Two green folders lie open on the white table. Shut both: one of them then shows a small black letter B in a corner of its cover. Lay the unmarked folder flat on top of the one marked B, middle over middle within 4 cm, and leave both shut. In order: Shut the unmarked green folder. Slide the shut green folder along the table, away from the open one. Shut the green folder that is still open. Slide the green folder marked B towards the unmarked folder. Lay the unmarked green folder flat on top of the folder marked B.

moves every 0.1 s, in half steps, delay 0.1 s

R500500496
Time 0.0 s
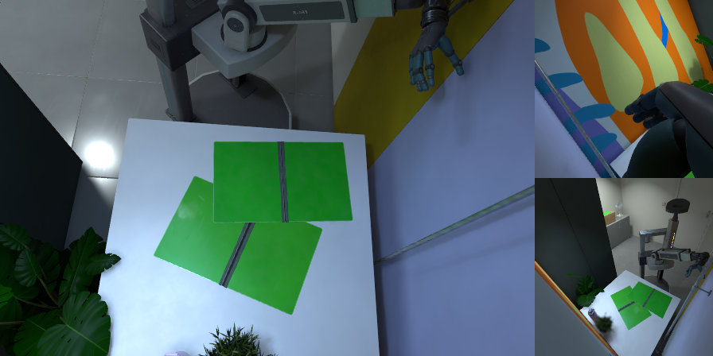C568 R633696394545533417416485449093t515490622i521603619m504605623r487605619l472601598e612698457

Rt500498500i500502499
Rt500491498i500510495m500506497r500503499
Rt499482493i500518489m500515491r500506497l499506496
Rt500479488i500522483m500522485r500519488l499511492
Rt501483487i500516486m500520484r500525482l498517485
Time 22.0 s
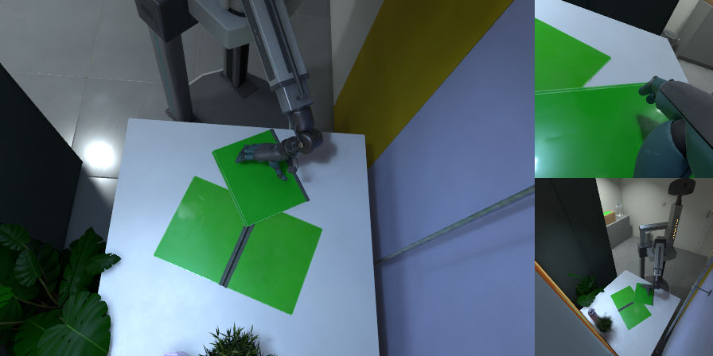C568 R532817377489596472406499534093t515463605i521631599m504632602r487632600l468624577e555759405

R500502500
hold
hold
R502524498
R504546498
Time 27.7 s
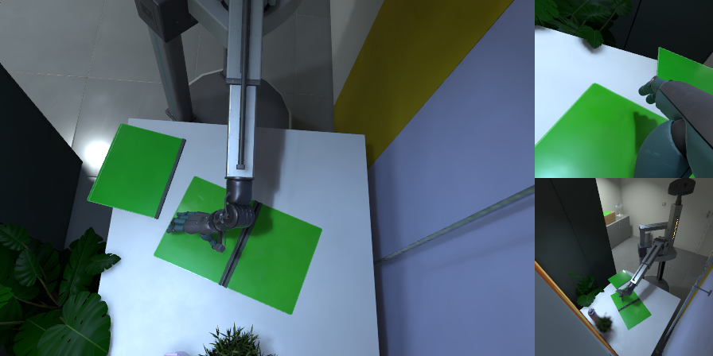C568 R486817313491595469404501529093t514463605i521631599m504632603r488633600l468624577e519762346

R597502447500474500500
R599500451498474500500
R598500455498476500500
R594502460500476500500
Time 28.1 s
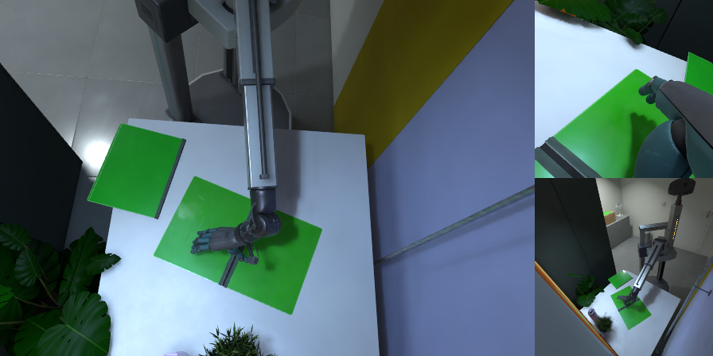C568 R507817302496595468401500511093t514463605i521631599m504632603r488633600l468624577e535763341

R591502464500478500500
R589502468500480500500
R584502473500480500500
R576502478500482500500
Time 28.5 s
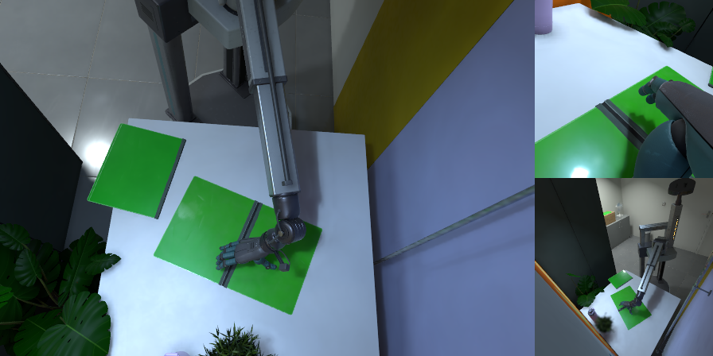C568 R524818295500595468400499497093t514463605i521631599m504632603r488633600l468624577e546763339

R569502483498484500500
R543502489500490500500
R516502496500496500500
hold
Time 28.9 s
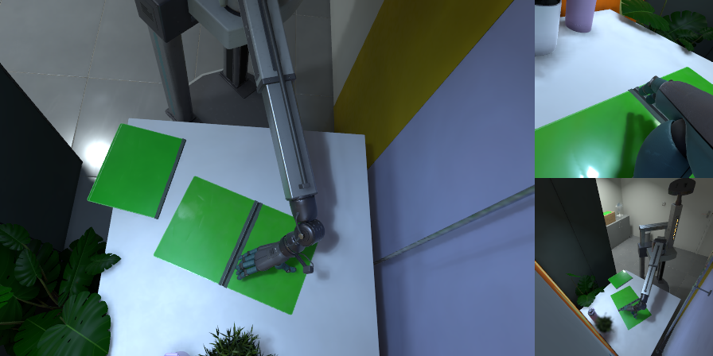C568 R537818292503595468401498486093t514463605i521631599m504632603r488632600l468624577e556764338

hold
hold
R500522500
R500542502
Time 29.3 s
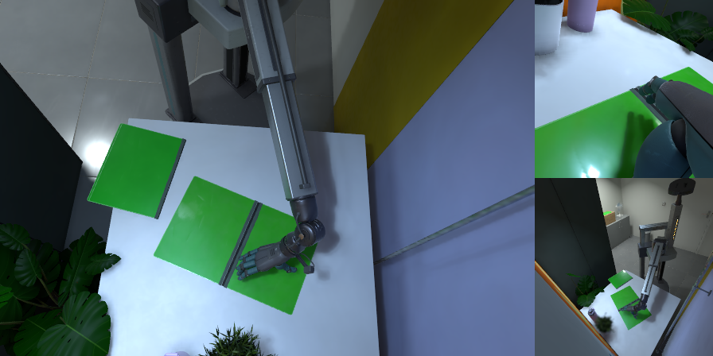C568 R538818292503595468401499486093t514463605i521631599m504632603r488632600l468624577e556764338

R502544500
R502534502
R507518507500498500500
R514514517500494500500r499499501
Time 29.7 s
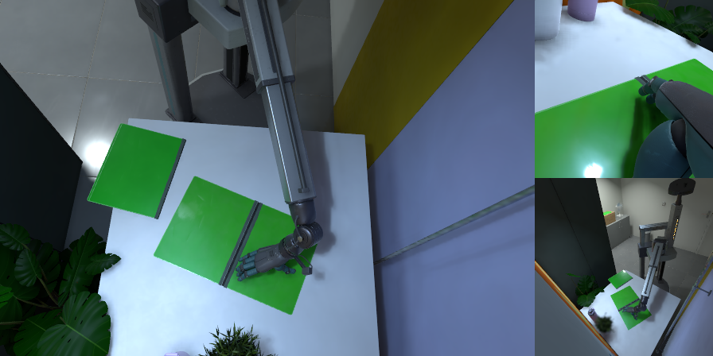C568 R538825292503595468401499486093t516463605i521631599m504633603r489633599l468624577e557771338

R525512529500490502500m499499500
R535512545500486502500t495501500m499498501r497497502
R549512563500480500500t493501500m499497501r496497503
R559510578500474500500t492501500r496496503
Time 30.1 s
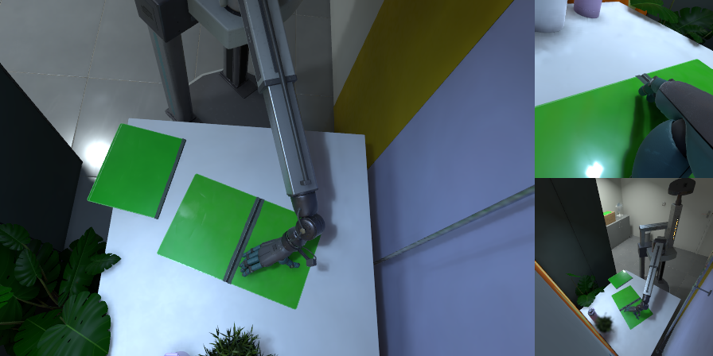C568 R543826299506595468403499478093t520462605i521631599m504634602r489634597l468624577e560770349

R566510588500470502500t492501500m499497502
R568512589500470502500t492501500m499497502r497495504
R568512587500470500500t492501500m500497502
R566512588500468500500t491501500m500497502r498495505
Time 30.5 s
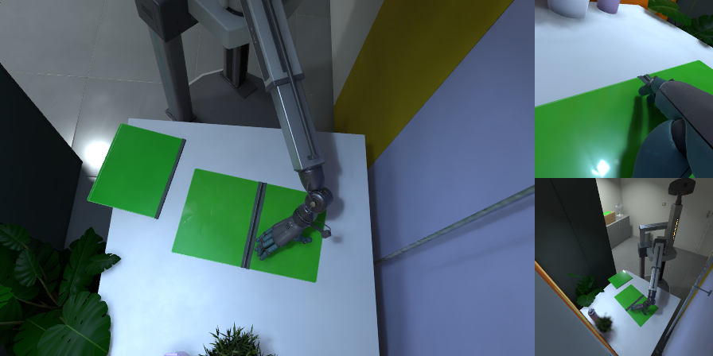C568 R555826315511595470408499461093t518462605i521631599m504633602r487634597l468624577e565770365

R568512587500468502500r498494505
R568512587500470500500t491501500m500497503r499493506
R568512587500470500500
R566512588500468500500t491502500
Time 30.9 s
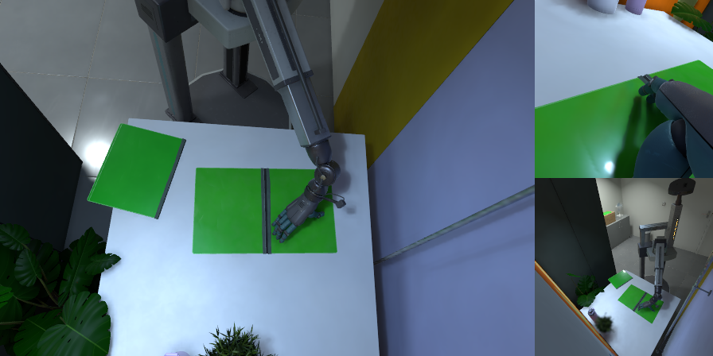C568 R569825333518595473418499443093t516463605i521631599m504632602r486634598l468624577e570769385

R568514587500468500500m500497502r499493506
R568514589500468500500
R568514587500470500500r500492506
R568514587498470500500t494501500
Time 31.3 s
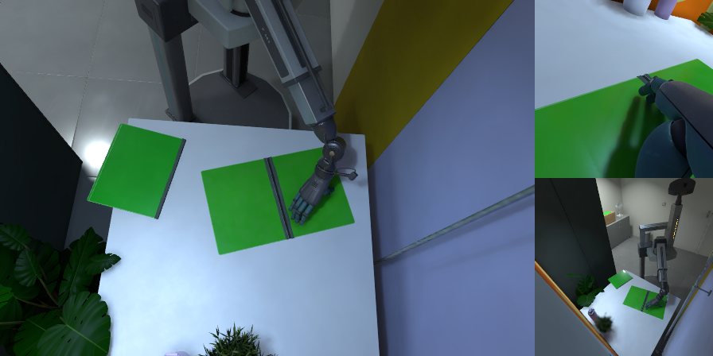C568 R582825352523595478432499426093t513463605i521631599m504633603r487634598l468624577e575768403

R567514585498470500500t495501500r500492506
R563514580498470500500t496501501
R551514563498476500500
R537514546500482500500t496501501r500492506
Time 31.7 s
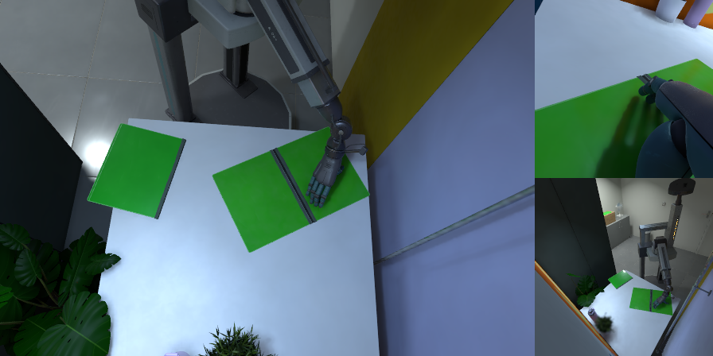C568 R597825371527595483450499413093t514463605i521631599m504632603r487633599l468624577e580767422

R528514533500488500500
R521512524498492500500t496501501
R513502513498494498500
R506488503m499498501
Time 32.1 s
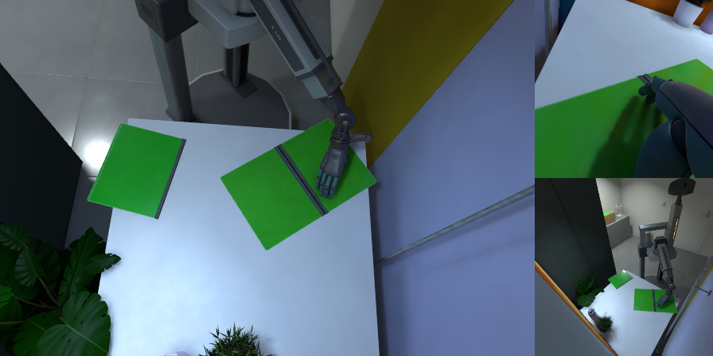C568 R601825377528595485456499410093t514463605i521631599m505632603r488632599l468624577e581766426

R502472500r499494505
R500462500t501500500m500501499
R500472498t504499499m500502498r500505497
R500490498m500502499r500507495
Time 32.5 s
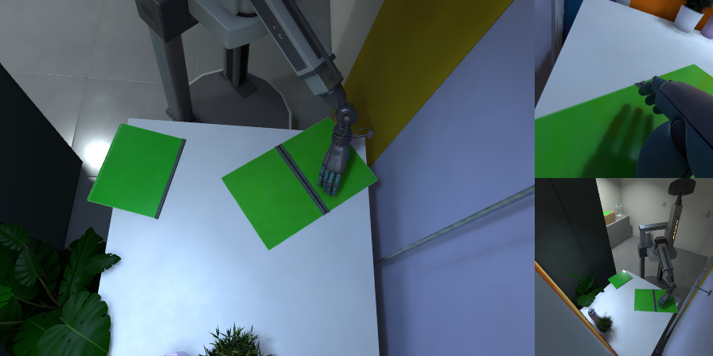C568 R602819378529595485458498409093t511463605i521631599m504630604r487626605l468624577e581761427

hold
Rt501500500
R500500502500502502500t501501501i500496503m500498502r500497502l501499502
R505486524501506506500t500505503i500493506m500495505r500493506l501496506
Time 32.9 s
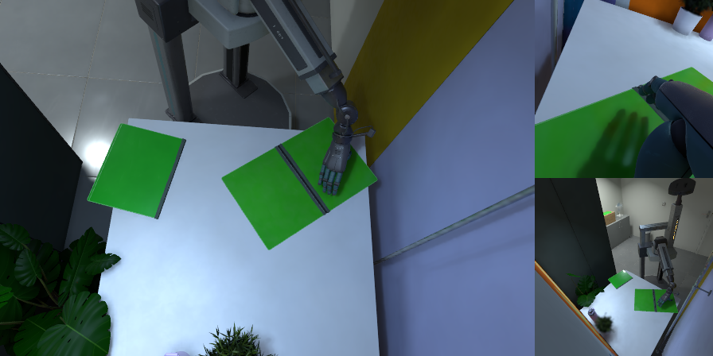C568 R602819378529595485458498409093t514463605i521631599m504632603r487632600l468624577e580761427

R507472550499512510500t500509505i500490508m500492507r500490508l502494508
R507468566499516514500t500509508i500489508m500490508r500489509l503492509
R505474570498516518500t501511508i500489508m500489508r500489508l502491509
R503482568498516520500t501512507i500489508m500489508r500489508l501491509
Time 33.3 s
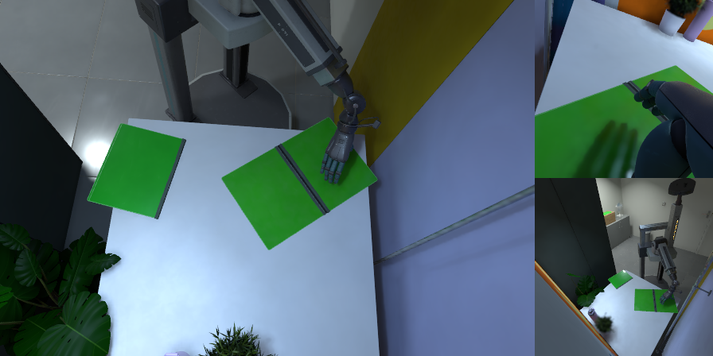C568 R603813389519596482450494414093t515472612i521619609m504622612r487620610l471616586e587756438

R501488566496518519500t500511506i500490507m500489508r500489507l501491508
R499492566496518519500i500490506m500489507r500490506l500491507
R499496564494516521500i500490505m500489505r500490503l500491506
R498498561492514521500t500502500i500490504m500489502r500489502l500492505
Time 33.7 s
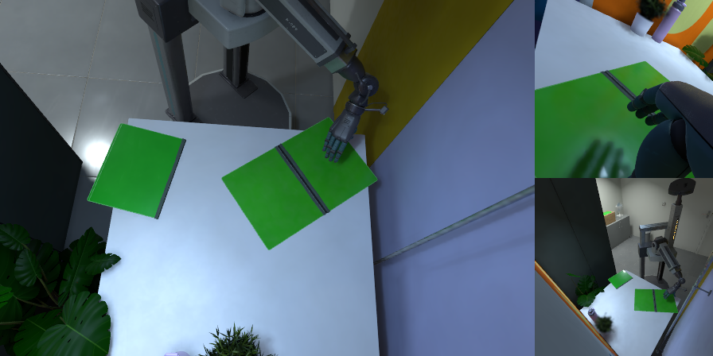C568 R603811401505597477442485420093t515484620i521607617m504610620r487608618l472606595e593756448

R498500557492514521500t500504502i500490503m500489501r500489500l501492504
R496502557490514521500t500507502i500492502m500489500r500490500l501494503
R498506555490512519500t500509502i500492502m500489500r500490500l500496502
R498506555488512519500t500511500i500492501m500490500r500490500
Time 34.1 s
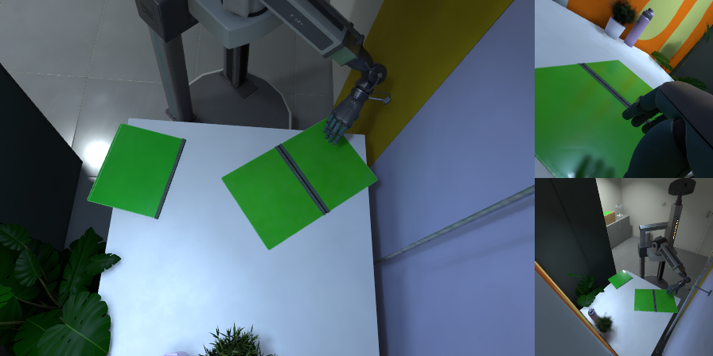C568 R601810416486594470437468429088t515491622i521594622m504594623r487593619l472595602e603761461

R498508553488512519500t500509500i500491501m500490500r500489500l500498501
R500508552486510520500t500510500i500490500m500489500r500489500l500496502
R501510550486508520500t500510500i500493500m500495500r500495500l500493503
R501514548484508520500t500511500i500494500m500495500r500496500l500491503
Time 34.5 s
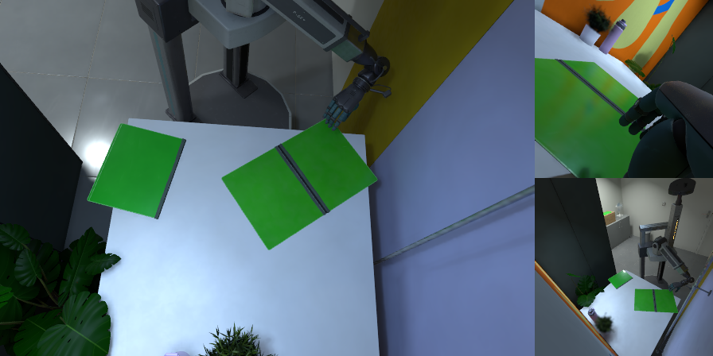C568 R600811426473589463437455437066t515502622i521584623m504582623r487581620l472593603e607767469

R501516544486508518500t500511500i500495500m500496500l501490503
R501510528491504511500t500510500l501491502
Rt500501500i500497500
R500502498t501511498i500491499m500495499
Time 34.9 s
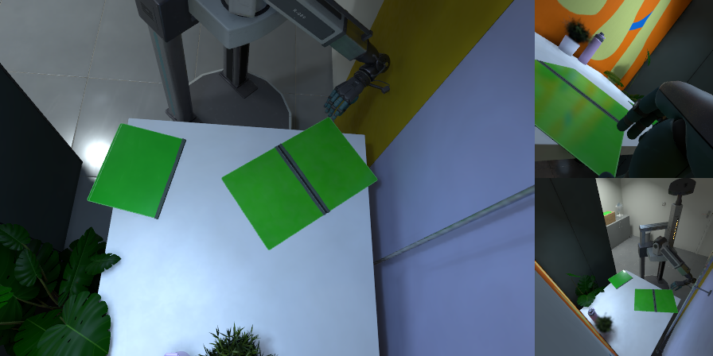C568 R600813435461581455441441445045t515516622i521577623m504576623r487577620l473580607e612775478

Rt500499500i500500501m499500500l500501500
Rt500501500i500502500m500501500l499500500
Rt500505499i500499500m500499500
R498518496t500501500i500501499m500501500l500499500
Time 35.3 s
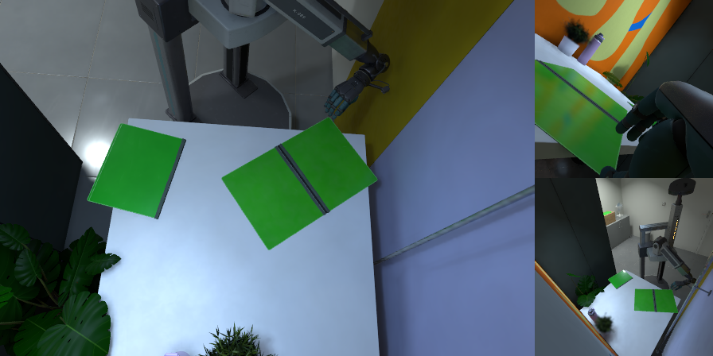C568 R600813435461581455441441445042t515518622i521575623m504575623r487577620l472579607e613776477

R495550492i500502500m500501500
R486560485l501499500
R477542476
R471520471
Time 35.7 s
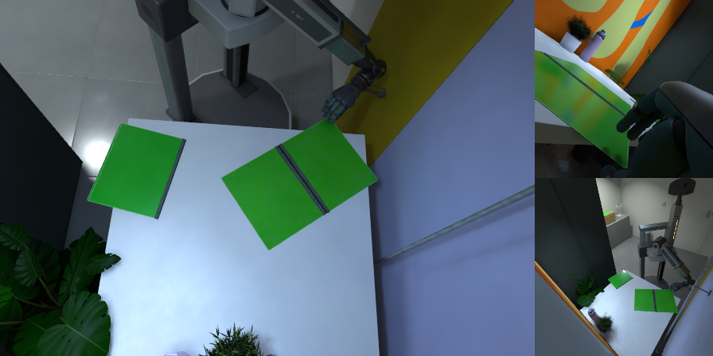C568 R599821433461581455441441445041t515520622i521576623m504576623r487577620l473578607e612783476

R467506469l500499500
R473488473508502501500
R486466481523504504500
R495452487535506506500
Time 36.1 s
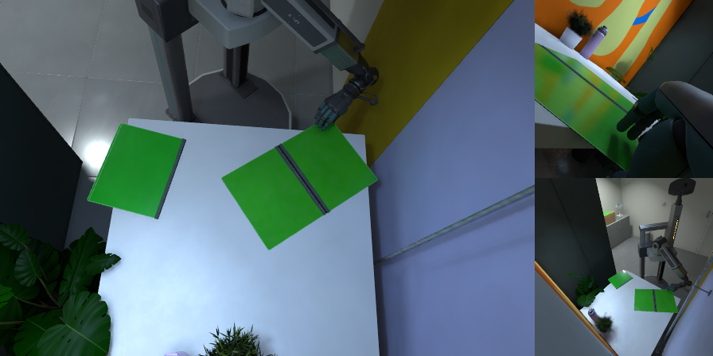C568 R592822427460582459440443443042t515519622i521576623m504576623r487577620l473577607e606779469

R497448488537504508500
R495448487537502510500
R492448485537502510500
R488450483537502510500
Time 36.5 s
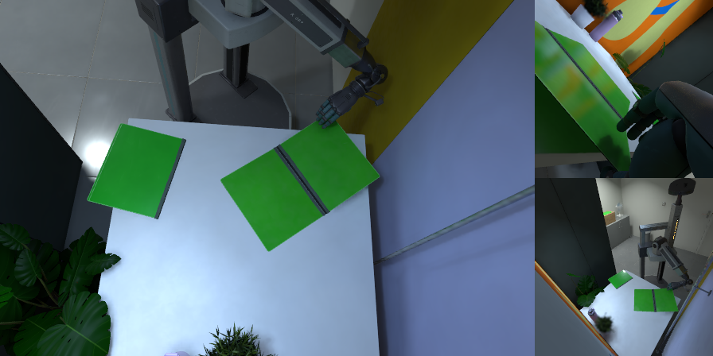C568 R591811426454588484442457431042t515519622i521576623m504576623r487577620l473577607e607764461

R486450481537500510500
R484450480537498508500
R480450478537496508500
R473450475537494506500
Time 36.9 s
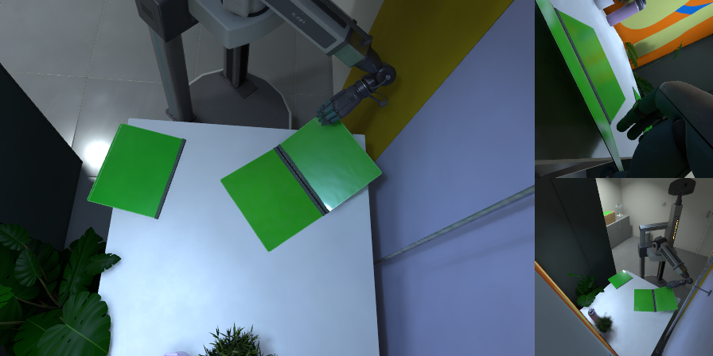C568 R588802424449586505444472422042t515519622i521576623m504576623r487577620l473577607e606754453

R469450471537494504500
R467452469538494502500
R465456470538494500500
R463460470538494498500
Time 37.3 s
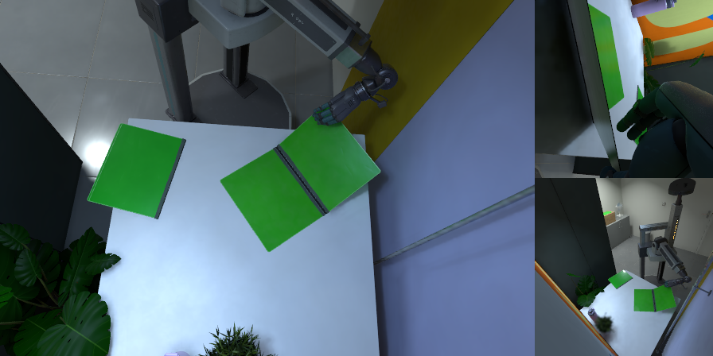C568 R582791419446580527448493415042t515519622i521576623m504576623r487577620l473577607e600742442

R460464468538494496500
R458468466536492494500
R458472466536492494500
R452474461538492494500
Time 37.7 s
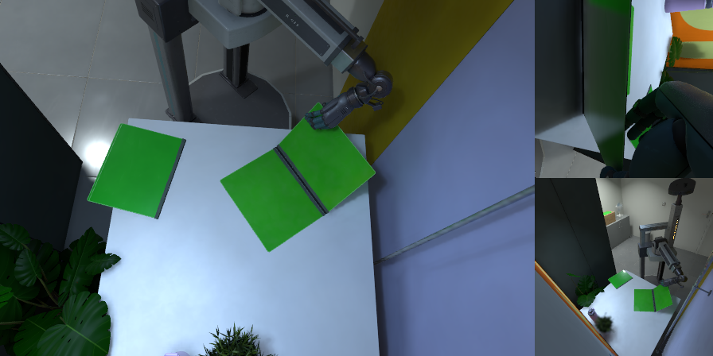C568 R574783413447572545452519414042t515519622i521576623m504576623r487577620l473577607e591733430

R443476456538492494500
R432480449531492493500
R421484442521496494500
R415490441510506495500
